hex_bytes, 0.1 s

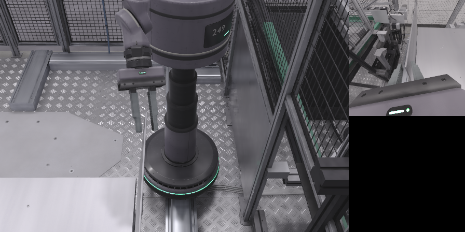R -59 655 584, 13 66 -74, -95 -13 -29, 28. Camera 898, 1 73 69, 100 -1 0

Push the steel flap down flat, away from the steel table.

82A757834800819721B6E
